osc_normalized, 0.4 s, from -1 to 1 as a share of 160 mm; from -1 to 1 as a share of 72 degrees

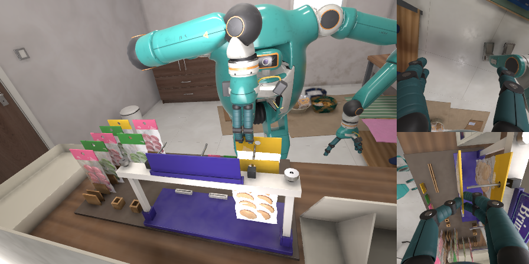R 508 -156 1025, 8 -3 -100, 94 -32 8, 0, tips 0 -9 144, 12 7 146, -12 7 146. L 117 364 589, 0 0 -100, -1 -100 0, 126, tips 0 75 145, 12 -74 147, -12 -74 147. Base. Camera 909 -218 1298, -85 -10 -52, -1 98 -18

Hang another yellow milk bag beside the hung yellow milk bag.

[0.152, -0.074, -0.003, 0.004, 0.001, 0.017, 1.00, 0.000, 0.000, 0.000, 0.000, 0.000, 0.000, 0.000, 0.000, 0.000, 0.000, 0.000, 0.000, 0.000, 0.000, 0.000, -1.00, 0.000, 0.000, 0.000, 0.000, 0.000, 0.000, 0.000, 0.000, 0.000, 0.000, 0.000, 0.000]
